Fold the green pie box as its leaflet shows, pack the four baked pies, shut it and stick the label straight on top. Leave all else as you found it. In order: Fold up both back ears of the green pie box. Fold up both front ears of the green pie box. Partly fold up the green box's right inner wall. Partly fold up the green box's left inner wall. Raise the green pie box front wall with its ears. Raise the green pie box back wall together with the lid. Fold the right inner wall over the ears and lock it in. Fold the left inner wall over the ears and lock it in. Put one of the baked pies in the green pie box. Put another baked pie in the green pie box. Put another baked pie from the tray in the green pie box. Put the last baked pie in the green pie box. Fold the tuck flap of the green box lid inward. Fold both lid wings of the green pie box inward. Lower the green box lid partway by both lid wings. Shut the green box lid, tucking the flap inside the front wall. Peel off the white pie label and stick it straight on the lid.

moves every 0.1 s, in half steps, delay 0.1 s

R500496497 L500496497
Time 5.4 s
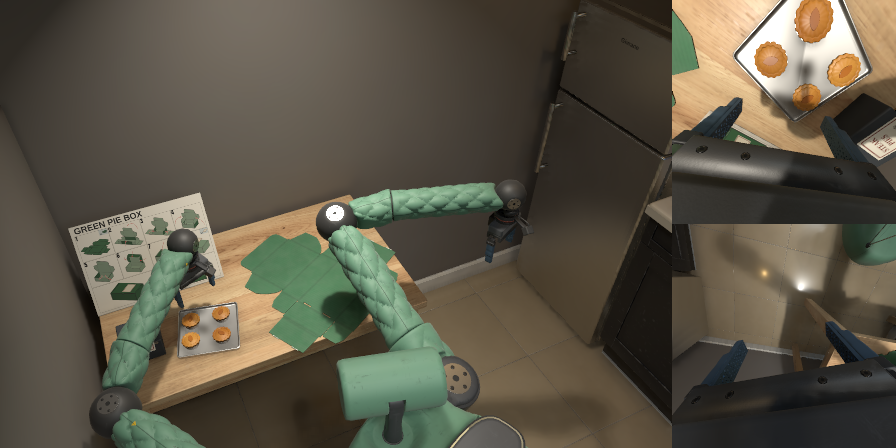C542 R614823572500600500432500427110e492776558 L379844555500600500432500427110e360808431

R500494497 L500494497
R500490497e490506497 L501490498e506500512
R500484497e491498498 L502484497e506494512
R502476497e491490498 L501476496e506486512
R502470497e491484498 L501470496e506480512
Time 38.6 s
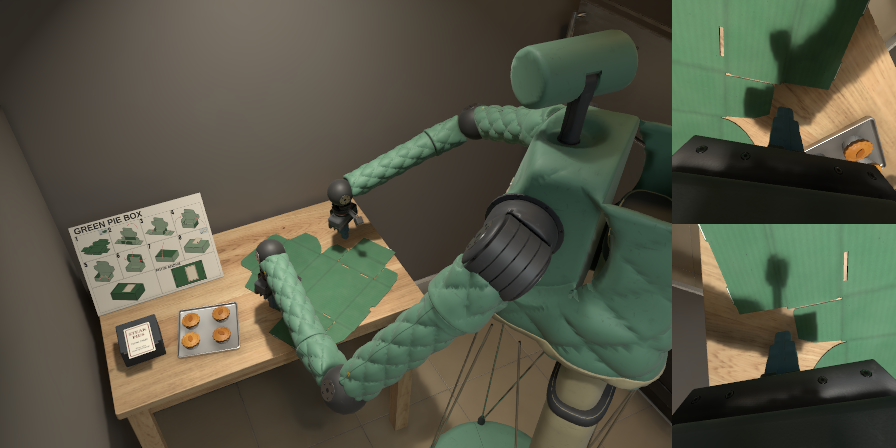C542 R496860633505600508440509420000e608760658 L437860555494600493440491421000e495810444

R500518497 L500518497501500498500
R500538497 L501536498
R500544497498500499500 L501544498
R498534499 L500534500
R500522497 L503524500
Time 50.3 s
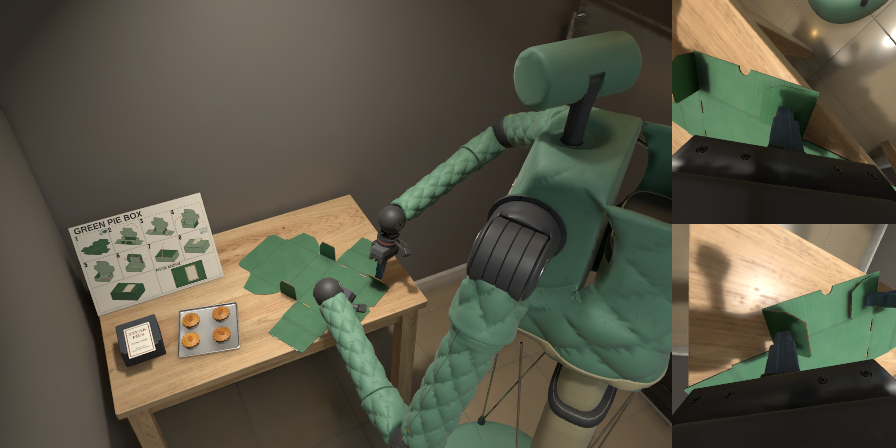C542 R525858585484597480442474423000e635766659 L497867548525591534445542427000e533826413

R537478610539500472500e483456522 L484456475486500509500
R524490628538500473500e480462517 L471442458478500516500
R509494632535498474500e472468514 L462446454473500520500
R501498628534500475500e466476509 L440466473473500520500
R499500629532500477500e465480506 L422482504477500518500
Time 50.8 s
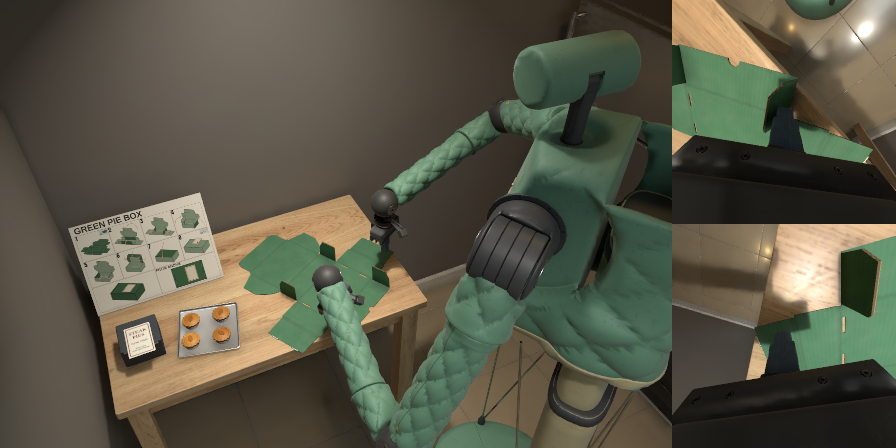C542 R530856617508599511440513421000e631756664 L487856540511598516441519422000e522822413

R494514605522500484500e472490501 L430500543484500511500
R494528578512500491500 L452510571490500507500
R499522542 L481518586494500505500
R502506514 L500520587494500505500
L510520573
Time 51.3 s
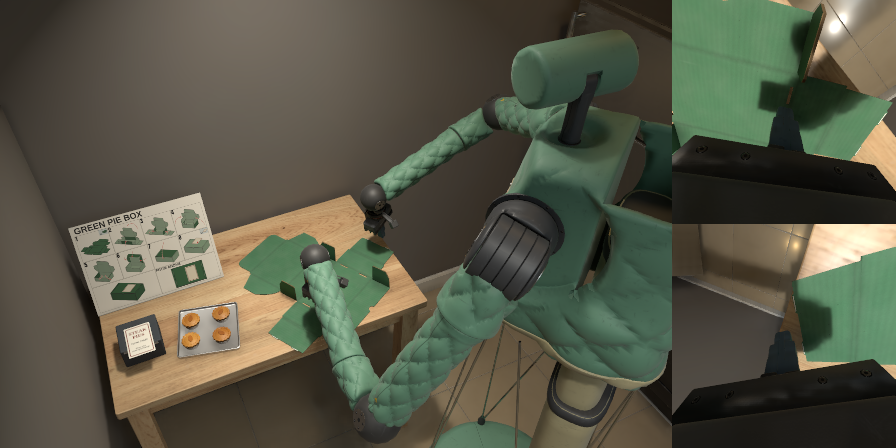C542 R529860635516597520442526423000e628755664 L477860558505600505440507420000e513821435

L508514559498500503500
R499496494 L504510531
L501502508
hold
hold
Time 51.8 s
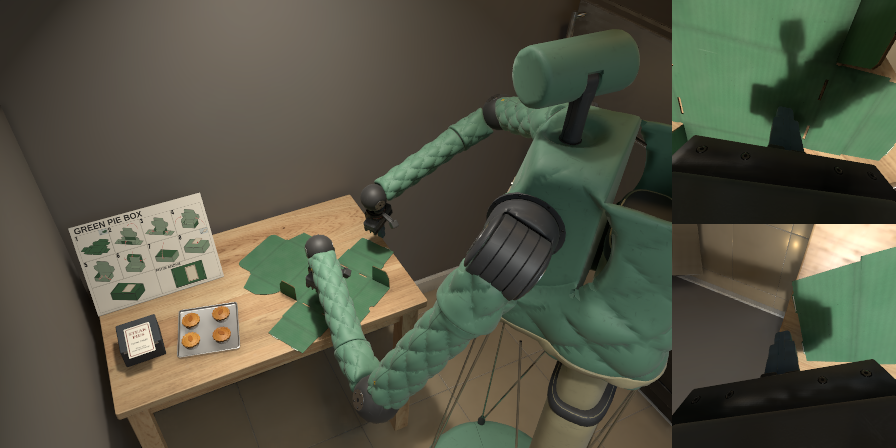C542 R529860634516597521442526423000e628755664 L478862566503600504440505420000e513821443

hold
hold
R501498498 L503498500
R501498498
hold
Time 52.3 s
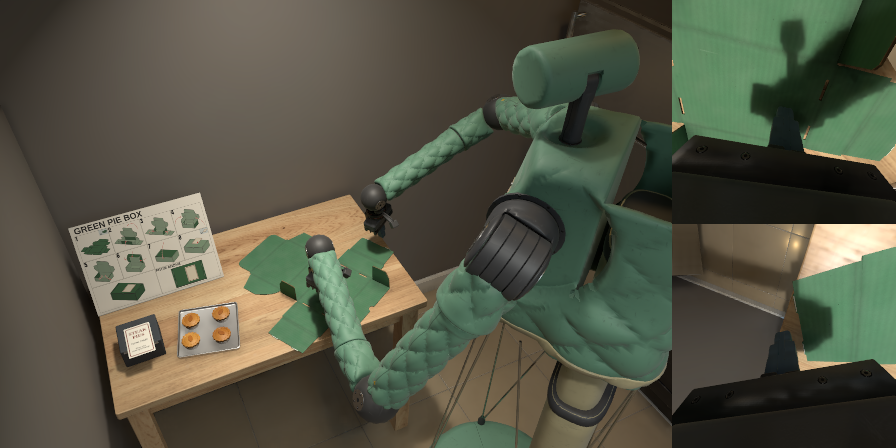C542 R529860635516597521442526423000e628755664 L479863567503600504440505420000e514821444

hold
R497516498 L499516494
R492534497502498501500 L498534493500498500500
R494538498 L496540495
R497528498500498500500 L497530498
R500518497 L500516497
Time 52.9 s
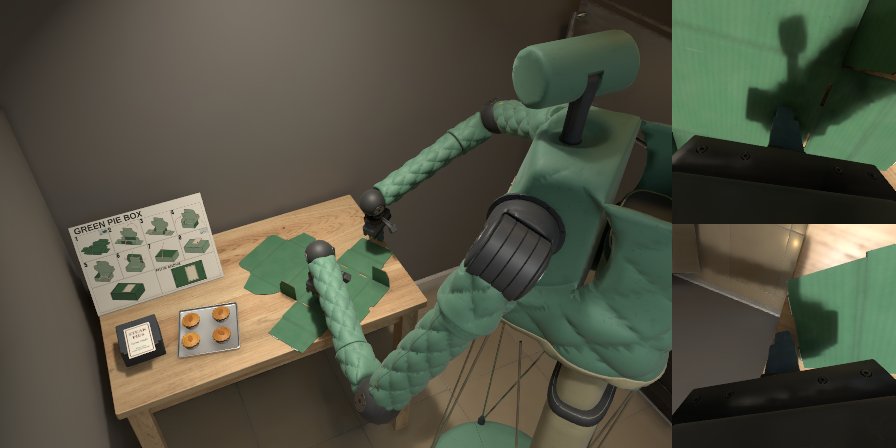C542 R528867635515596521443526422000e626759662 L478869566503600504441505419000e515821443

R499508494
R493502490
R489498484
R489490484
R493478490499500502500e494490505
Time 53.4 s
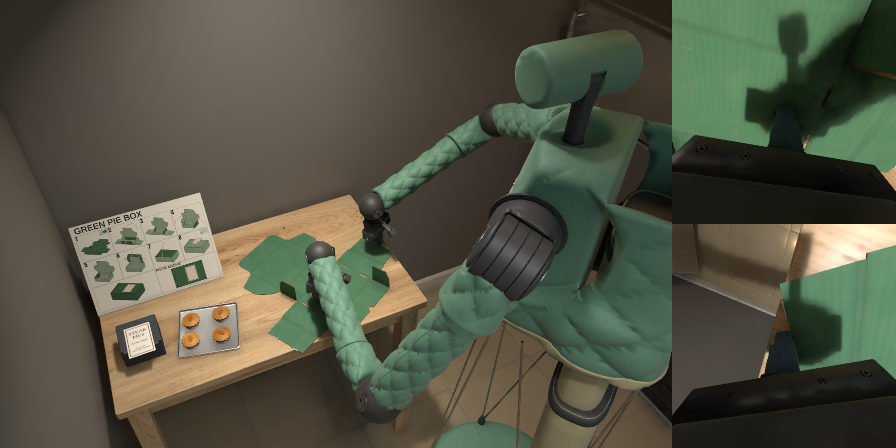C542 R527869633516596521443527422000e624760661 L478869566503600504441505419000e515821444

R491462488491500508500
R489452484481500516500
R485450476472500521500
R481456468468500523500
R476468465466500525500
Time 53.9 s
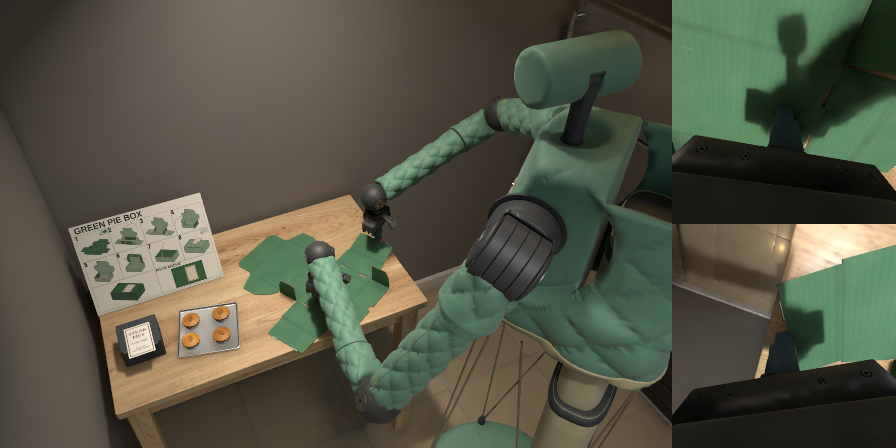C542 R525859630505600508441509420000e633755665 L478869566503600504441505419000e514821444

R473482460466500525500
R469492452468500523500
R469496452474500518500
R470476457483500512500e491504498
R468456453
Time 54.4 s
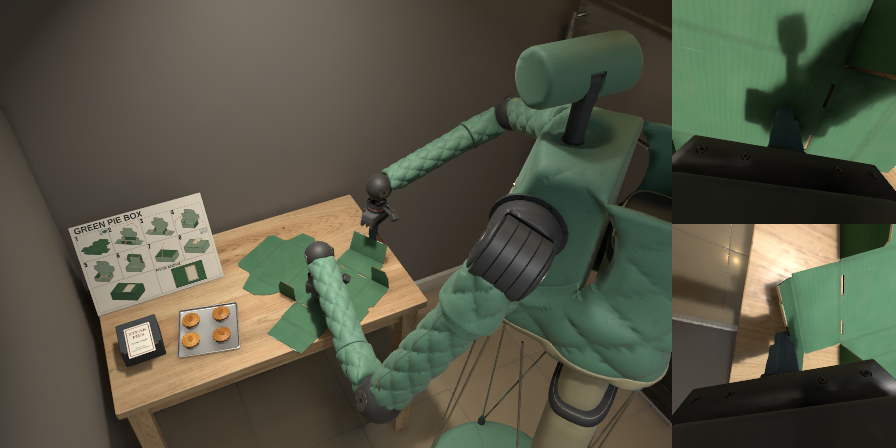C542 R518855621487598482442478421000e637756664 L477869566503600504441505419000e514821444

R458442439495500504500
R447440420494500505500
R437454408488500509500
R435474406483500512500e447528480
R440498413481500516500
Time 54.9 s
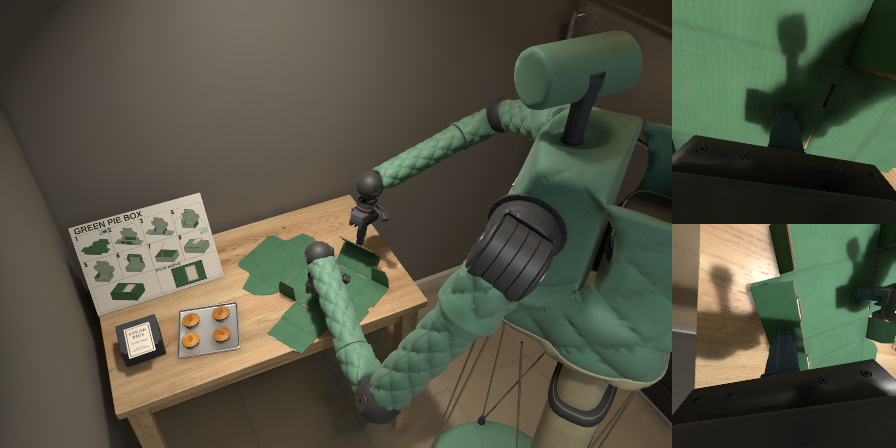C542 R505843603481595475444469424000e626760662 L477869566503600504441505419000e514821444

R451510426482500514500
R474512455488500509500
R491498486496500502500
R510468513506500495500
R521436526516500489500
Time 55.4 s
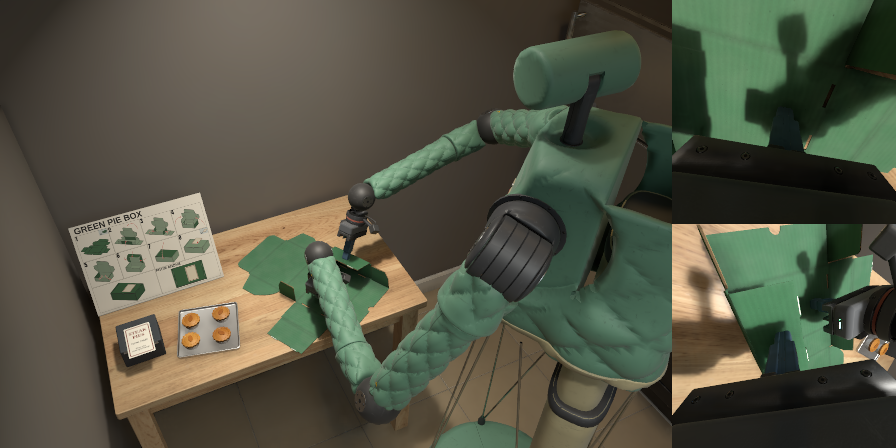C542 R496844591475590466446457427000e622763659 L477869566503600504441505419000e514821444

R518420523524500485500e476450522
R509428512526500482500 L504512498
R500484497527500480500 L504496498
R494544488527500480500 L499478492500500500500
R492578484519500484500 L474468461494500505500
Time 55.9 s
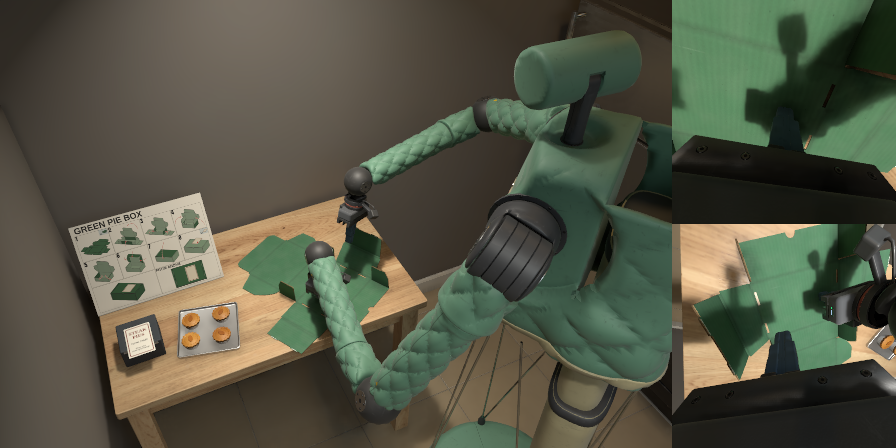C542 R499833595489598485442481421000e612757661 L478868566503600504441505419000e514821443

R494580485513500490500e451534468 L451468426487500510500
R495580484508500496500e463532470 L440474407486500512500
R494578481507500498500 L438474403484500511500
R494574485 L436474405483500512500
R494568488504500498500 L435476406483500512500
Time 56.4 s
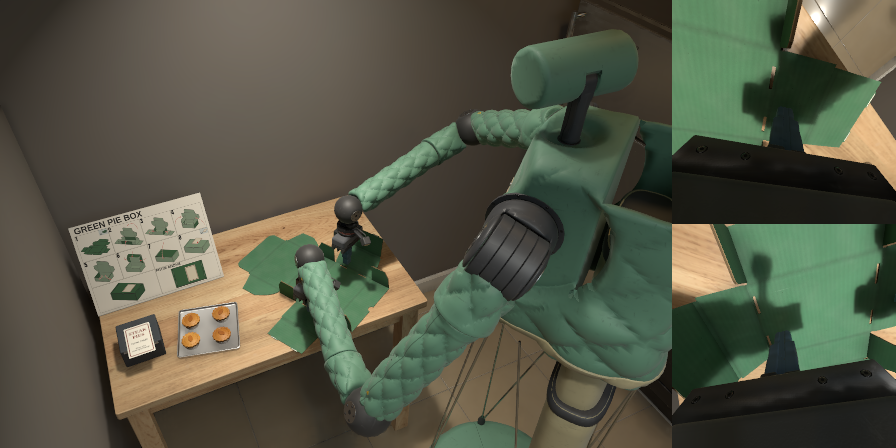C542 R496855591496600495441493420000e604766653 L464861546494600492441490420000e505816429

R495540494 L434480408480500513500e455468454
L436484409482500511500
L443498420488500509500
L458514436
L478514463
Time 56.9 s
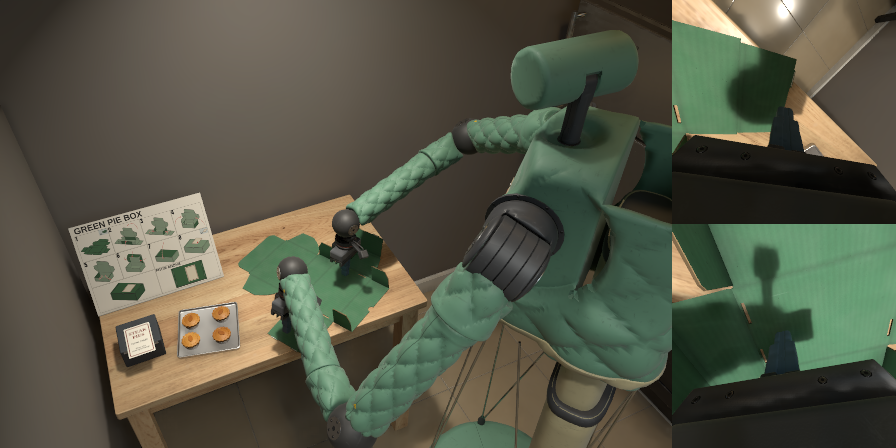C542 R495862590497600496441495420000e603769651 L447859524485597479443474422000e498809415

hold
L501498498
hold
hold
hold
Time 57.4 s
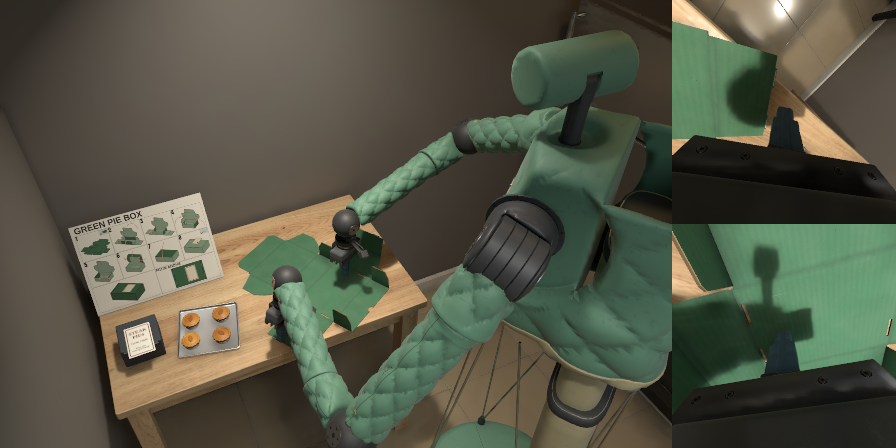C542 R495862590497600496441495420000e602769651 L445860521484597479443474422000e498809414

L503498500
L502498501
hold
hold
hold
R500518497 L501518498
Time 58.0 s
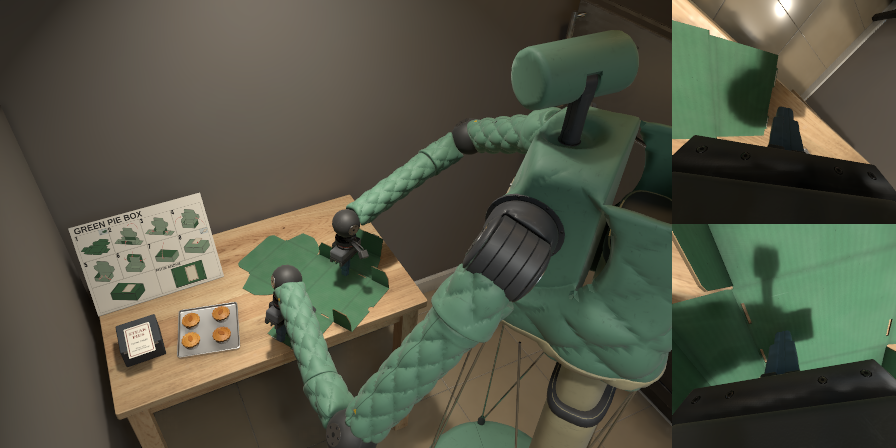C542 R495862590497600496441495420000e602769651 L445860522484597479443474422000e498809414

R498536493 L500536497498500499500
R499540494501500498500e480516483 L500538497
R500530497 L500528500
R502516501 L503518502
R502516501 L505510504
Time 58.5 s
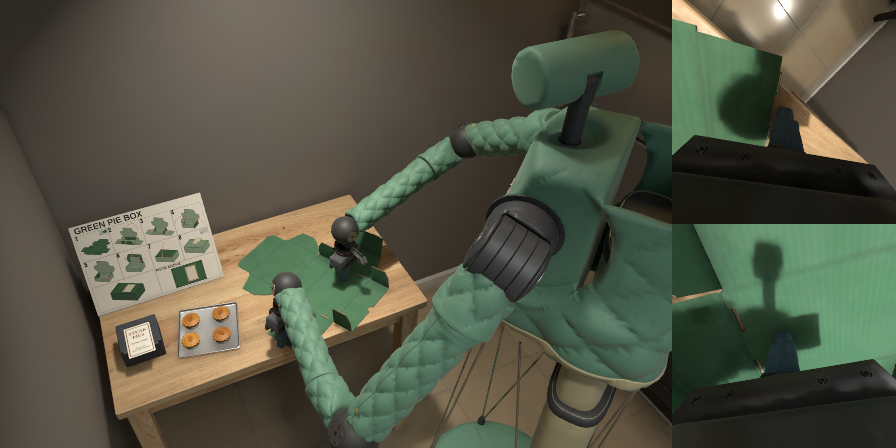C542 R495868589497600496441495420000e600771649 L445868522485597479443474422000e500810416

L507504508
L509498514
L509490514
L507478508503500500500
L507462510510502493500
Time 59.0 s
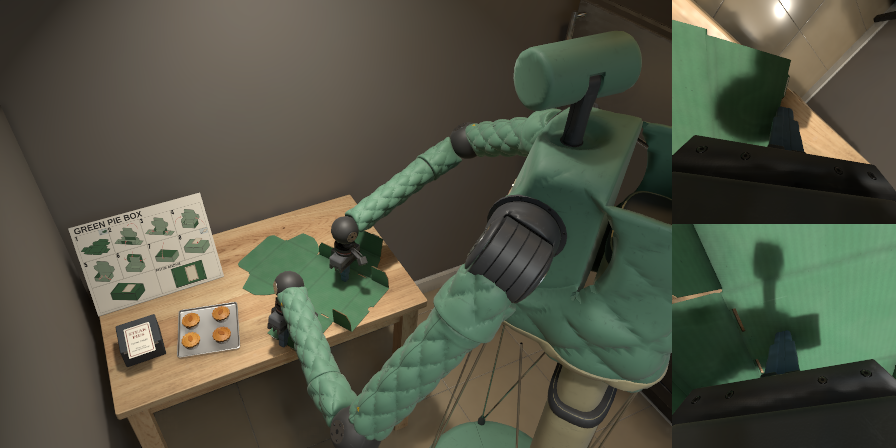C542 R495868589498600496441496420000e600771649 L446867523485596479443474422000e500811417

L512454514521502486500
L516452522529500482500
L522458527532500477500
L526468535534500475500
L530484540532500477500
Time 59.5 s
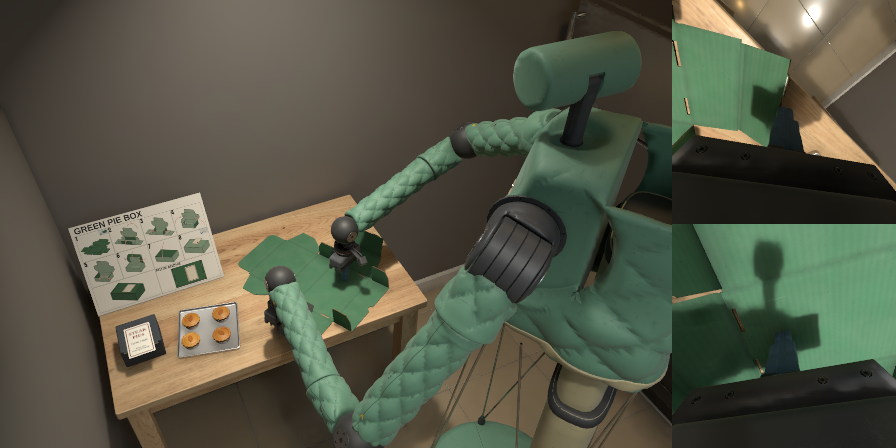C542 R495868590498600497441496420000e600771649 L449857527501600501441501419000e503812414

L535496544531500478500e523516510
L535498546526500482500
L530474543518500489500
L535456546510500493500
L544442558505500496500
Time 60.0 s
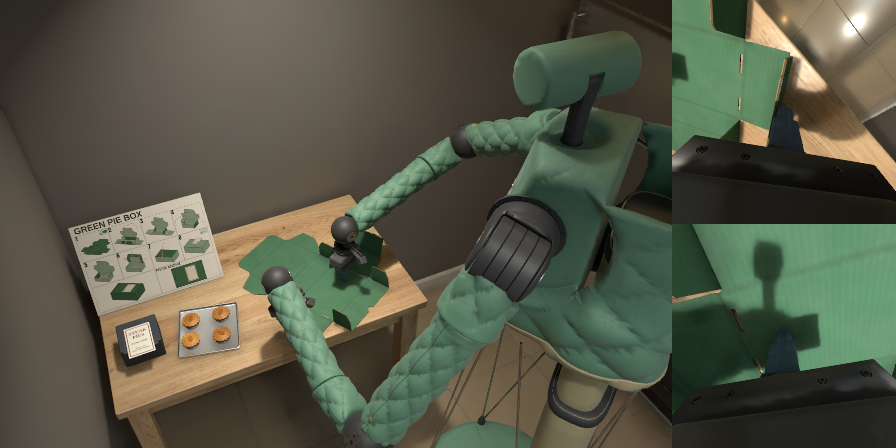C542 R495868590498600496441496420000e600771649 L457852539515597520442524422000e507815417

L558438576506500495500
L566452589513500492500
L566476589517500488500
L560498583520500487500
L553512570518500489500
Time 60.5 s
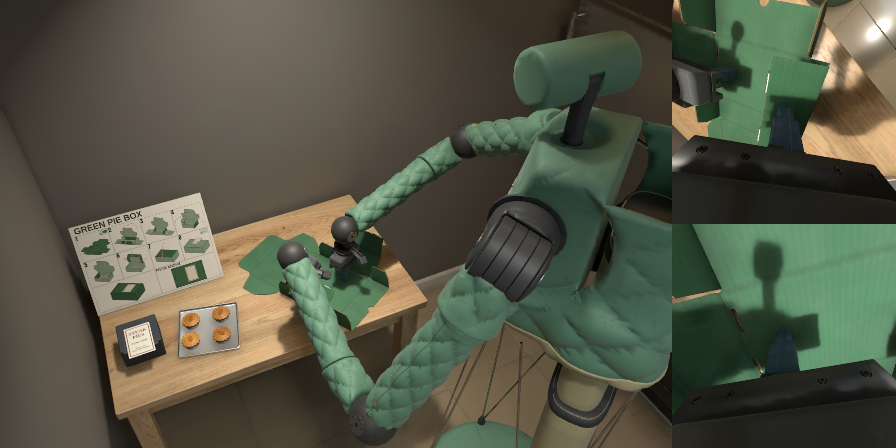C542 R495868590498600496441496420000e600771649 L473844560523593530445538425000e513820431

L532510541512500491500
L512498511
L490466483494500505500
L480438470484500511500
L480418473478500516500
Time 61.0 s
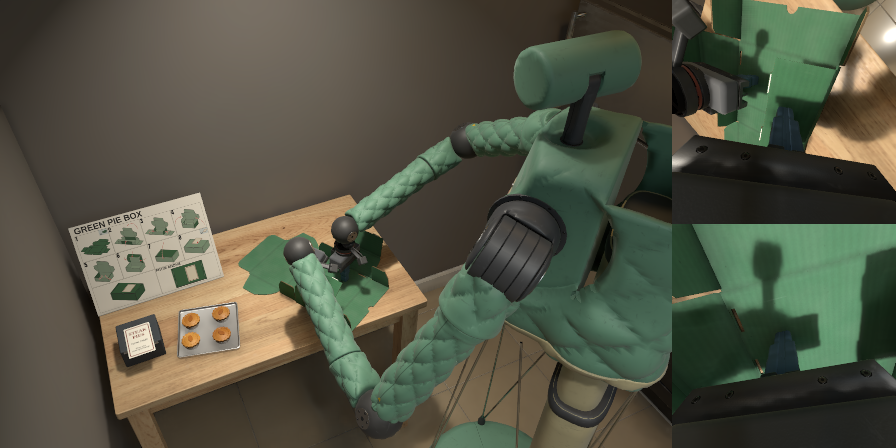C542 R495868590497600496441495420000e600771649 L475839563522593530445538425000e512820434

R503512500 L492422481476506519540
R503492500 L507452478482528527540
R501472498500500500540 L520486467490552530540
R497458490507500498540 L530504460493564530540
R492456481513500492540 L531502458496568529540
